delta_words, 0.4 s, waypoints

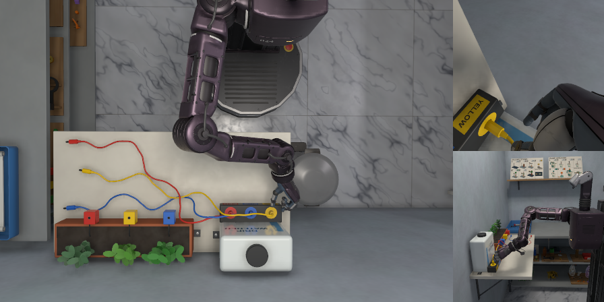R 183 1107 -192, -42 48 -77, 91 14 -40, 12, tips 13 22 104, 13 57 105, 5 36 61, -8 34 54, -17 33 49. Base. Camera 1207, 2 100 -2, 100 -2 0

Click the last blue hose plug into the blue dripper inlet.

R right 10 up 81 away 105 tipaway 0 open 2t500499500i500501500m500501502r500500502l500500500 B500500500
